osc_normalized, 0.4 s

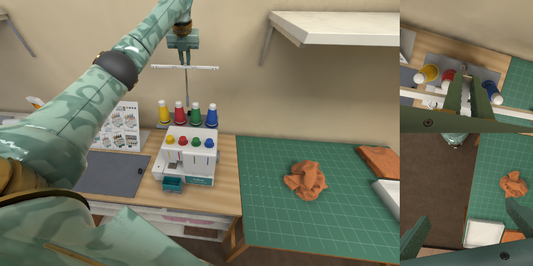R 339 -321 659, 1 0 -100, 70 71 0, 110. L 628 407 503, 24 13 -96, 45 -89 -1, 13. Base. Head 30 45. Camera 104 41 731, 62 35 -70, 50 -87 0

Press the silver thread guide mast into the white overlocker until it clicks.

[0.000, 0.000, 0.000, 0.000, 0.000, 0.000, -1.00, 0.003, -0.029, -0.078, -0.004, -0.004, -0.081, 1.00, 0.000, 0.000, 0.000, 0.000, 0.000]
